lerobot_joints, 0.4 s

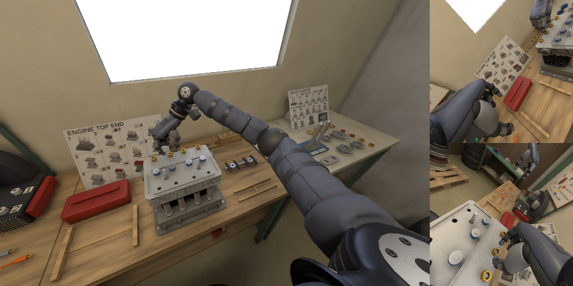R joints 78 23 -58 76 98 -86 -42, 565 -34 265, 0 0 -100, -6 100 0, 16, tips 15 25 124, 15 69 125, 7 43 74, -10 40 66, -22 39 60. L joints 101 83 -75 110 98 -77 4, 470 372 350, -1 0 -100, -91 42 1, 43, tips 15 -7 125, 15 -87 126, 6 -43 74, -10 -40 66, -22 -39 60. Torso joints 681. Base. Head -23 39. Camera 129 -33 624, 72 -31 -63, -39 -92 0
{"right_j1.pos": 77.8, "right_j2.pos": 22.6, "right_j3.pos": -58.4, "right_j4.pos": 76.5, "right_j5.pos": 97.7, "right_j6.pos": -85.7, "right_j7.pos": -42.0, "right_grip.pos": 16, "right_thumb_x.pos": 14.8, "right_thumb_y.pos": 25.1, "right_thumb_z.pos": 124.4, "right_index_x.pos": 15.3, "right_index_y.pos": 69.0, "right_index_z.pos": 125.2, "right_middle_x.pos": 6.6, "right_middle_y.pos": 42.9, "right_middle_z.pos": 73.6, "right_ring_x.pos": -10.1, "right_ring_y.pos": 40.1, "right_ring_z.pos": 65.9, "right_little_x.pos": -21.6, "right_little_y.pos": 38.7, "right_little_z.pos": 59.6, "left_j1.pos": 101.3, "left_j2.pos": 83.0, "left_j3.pos": -75.3, "left_j4.pos": 110.0, "left_j5.pos": 98.1, "left_j6.pos": -77.3, "left_j7.pos": 4.5, "left_grip.pos": 44, "left_thumb_x.pos": 15.1, "left_thumb_y.pos": -7.3, "left_thumb_z.pos": 124.5, "left_index_x.pos": 15.2, "left_index_y.pos": -86.6, "left_index_z.pos": 125.7, "left_middle_x.pos": 6.0, "left_middle_y.pos": -43.3, "left_middle_z.pos": 74.3, "left_ring_x.pos": -9.7, "left_ring_y.pos": -40.1, "left_ring_z.pos": 65.7, "left_little_x.pos": -21.5, "left_little_y.pos": -38.7, "left_little_z.pos": 59.5, "t1.pos": 681.3, "forward.pos": 0.0, "left.pos": 0.0, "turn_left.pos": 0.0, "pan.pos": -23.1, "tilt.pos": 38.8}

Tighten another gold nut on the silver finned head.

{"right_j1.pos": 76.6, "right_j2.pos": 22.5, "right_j3.pos": -58.7, "right_j4.pos": 76.4, "right_j5.pos": 97.1, "right_j6.pos": -85.0, "right_j7.pos": -43.0, "right_grip.pos": 17, "right_thumb_x.pos": 14.9, "right_thumb_y.pos": 25.2, "right_thumb_z.pos": 124.4, "right_index_x.pos": 15.2, "right_index_y.pos": 68.6, "right_index_z.pos": 125.1, "right_middle_x.pos": 6.6, "right_middle_y.pos": 43.0, "right_middle_z.pos": 73.8, "right_ring_x.pos": -10.1, "right_ring_y.pos": 40.3, "right_ring_z.pos": 65.7, "right_little_x.pos": -21.3, "right_little_y.pos": 38.8, "right_little_z.pos": 59.6, "left_j1.pos": 101.3, "left_j2.pos": 83.0, "left_j3.pos": -75.3, "left_j4.pos": 110.0, "left_j5.pos": 98.1, "left_j6.pos": -77.2, "left_j7.pos": 4.4, "left_grip.pos": 44, "left_thumb_x.pos": 15.3, "left_thumb_y.pos": -7.1, "left_thumb_z.pos": 124.7, "left_index_x.pos": 15.2, "left_index_y.pos": -86.8, "left_index_z.pos": 125.7, "left_middle_x.pos": 6.0, "left_middle_y.pos": -43.3, "left_middle_z.pos": 73.6, "left_ring_x.pos": -9.8, "left_ring_y.pos": -39.5, "left_ring_z.pos": 64.9, "left_little_x.pos": -21.3, "left_little_y.pos": -38.6, "left_little_z.pos": 59.5, "t1.pos": 681.3, "forward.pos": 0.1, "left.pos": 0.0, "turn_left.pos": 0.0, "pan.pos": -23.0, "tilt.pos": 38.9}
